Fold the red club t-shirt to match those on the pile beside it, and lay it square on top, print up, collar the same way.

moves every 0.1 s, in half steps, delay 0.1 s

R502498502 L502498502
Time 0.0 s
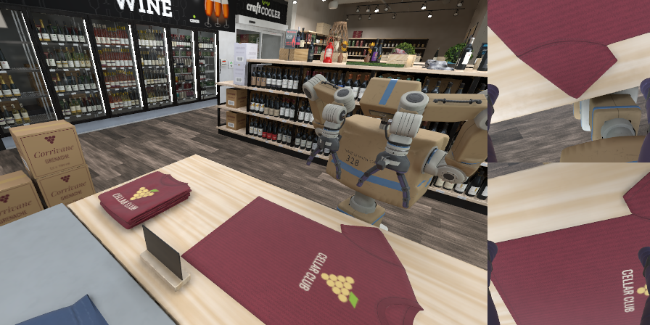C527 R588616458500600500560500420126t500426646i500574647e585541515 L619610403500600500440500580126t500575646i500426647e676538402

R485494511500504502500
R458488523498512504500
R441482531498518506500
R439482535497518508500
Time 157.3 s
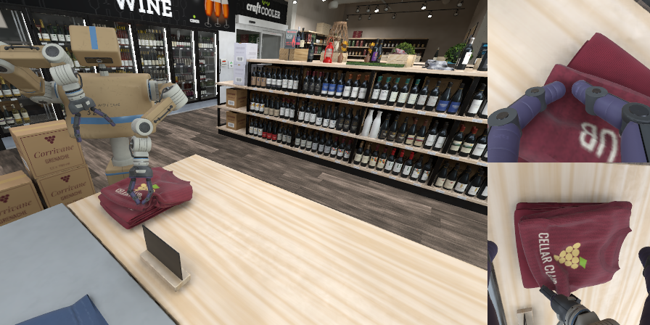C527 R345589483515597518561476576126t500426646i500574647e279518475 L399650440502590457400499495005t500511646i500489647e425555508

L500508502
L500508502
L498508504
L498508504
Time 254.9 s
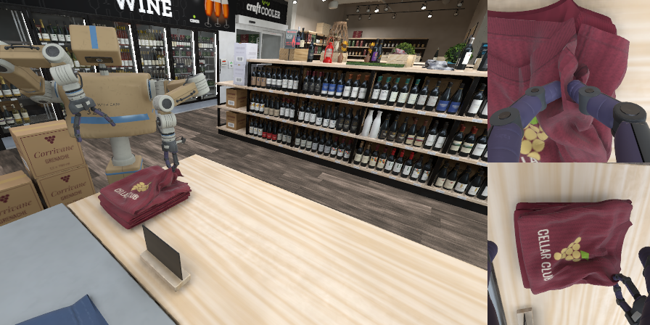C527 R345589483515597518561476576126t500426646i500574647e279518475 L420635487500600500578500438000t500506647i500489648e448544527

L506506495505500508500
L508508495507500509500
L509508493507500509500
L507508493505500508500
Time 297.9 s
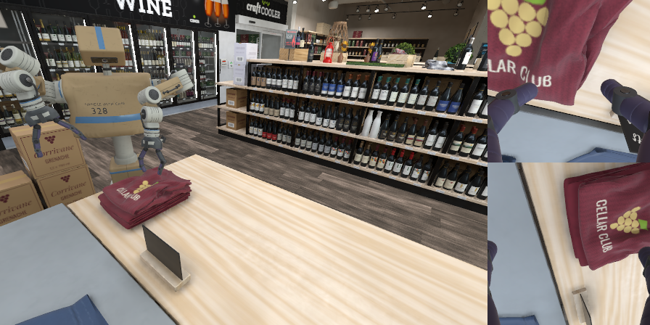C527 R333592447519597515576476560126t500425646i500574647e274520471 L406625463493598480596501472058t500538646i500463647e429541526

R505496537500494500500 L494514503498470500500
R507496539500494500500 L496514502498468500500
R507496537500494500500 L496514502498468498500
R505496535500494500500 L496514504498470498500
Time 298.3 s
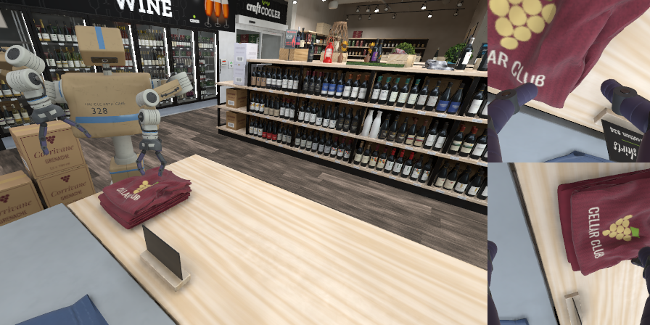C527 R334591455518597515573476564126t500425646i500574647e272519471 L406629462498597478600501496058t500538646i500463647e428544525

R505494537500494500500 L494514503498468500500
R507494537500494500500 L494512502498470500500
R507496537502494500500 L494514502500470500500
R507496537502494500500 L496514504500468498500
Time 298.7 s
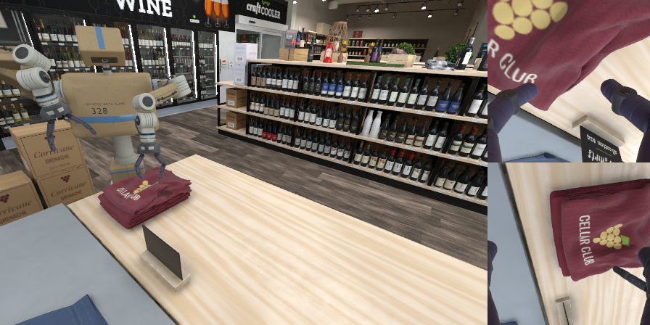C527 R336590462518597516570476567126t500425646i500574647e271519471 L404632462504597477598500519058t500538646i500463647e425547523

R507496537500494500500 L496514504498468498500
R507496537500494500500 L496514502498470500500
R507496537500494500500 L494512502498470500500
R507494537502494500500 L494514503498468500500
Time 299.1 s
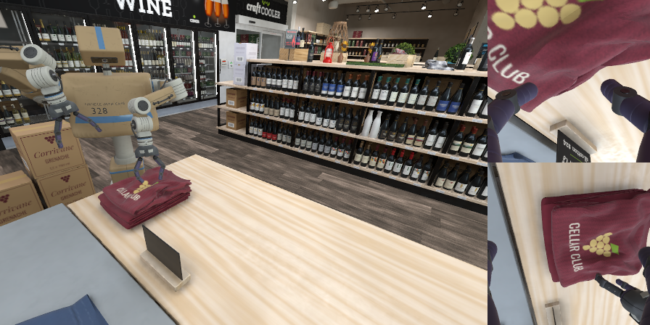C527 R338590469517597517567476570126t500425646i500574647e272518471 L404636462510597479591500542058t500538646i500463647e422551520

R505494535502494500500 L496514504498470498500
R507496537500492500500 L496514502498470498500
R507496537500494498500 L496514502498468500500
R507496537500494498500 L496512502498468500500
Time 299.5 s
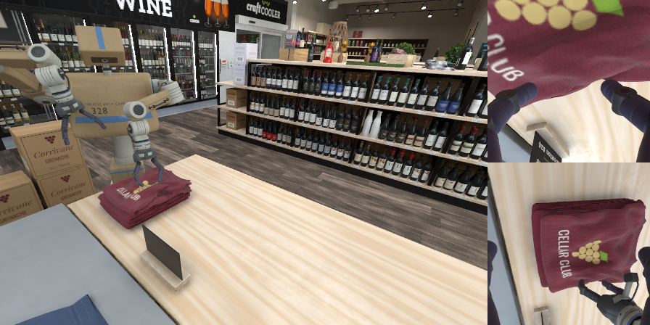C527 R339590475516597518564476573126t500425646i500574647e273518472 L403639462515597480581500559058t500538646i500463647e418553519

R507496535500494500500 L494514503498470498500
R507496533502494502500e508500501 L496512504498472498500e467506489
R504496522e508494505 L498506502500482500500
L498500502500494500500
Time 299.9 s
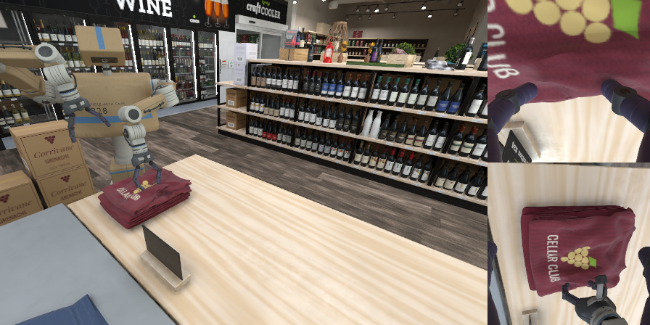C527 R340589482515597519561476575126t500425646i500574647e274518472 L402642462520597483565500576058t500538646i500463647e413556517

R500498504 L500498504
hold
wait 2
R498496502
R498496500 L502496502
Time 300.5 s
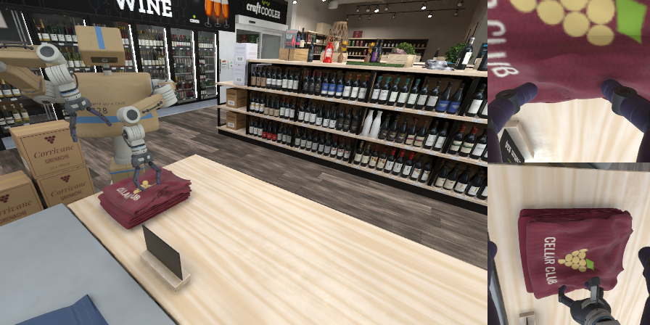C527 R341589483515597519561476576126t500425646i500574647e274517473 L402643462520597484563500578058t500538646i500463647e412556517

hold
hold
hold
L500500504
L500504504
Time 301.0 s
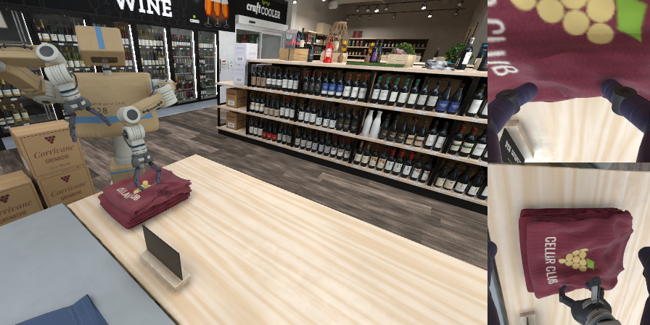C527 R340589483515597519561476576126t500425646i500574647e274517473 L402643462520597484563500578058t500538646i500463647e412556517

L500508504
L500510504
L500510504
L500508504
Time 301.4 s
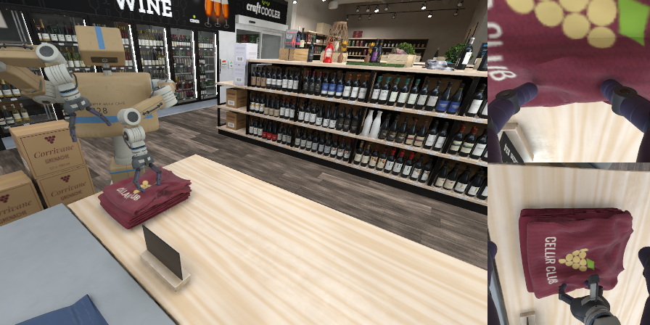C527 R340589483515597519561476576126t500425646i500574647e274517473 L402645462520597484563500578058t500538646i500463647e411557517

L500508502
L500508502
L500508504
L500508504
